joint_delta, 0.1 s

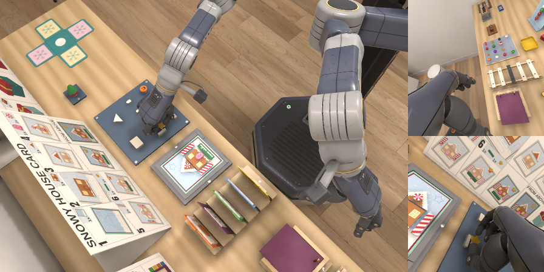R joints 53 51 -71 87 32 -70 28, 581 -279 38, 0 0 -100, 100 -8 0, 8, tips 18 30 107, 18 62 108, 6 44 67, -10 41 59, -22 40 53. L joints -46 95 68 69 -113 -97 76, 554 195 276, 19 -12 -98, 20 -97 16, 96, tips 15 12 123, 21 -106 124, 4 -106 125, -13 -107 122, -28 -104 102. Torso joints 561. Camera 812 142 922, -30 -32 -90, -68 73 -3

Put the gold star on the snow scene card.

R413518511457478500554492t500502499i501497499m500500500r500500500l501500501 L500501499499499499500500
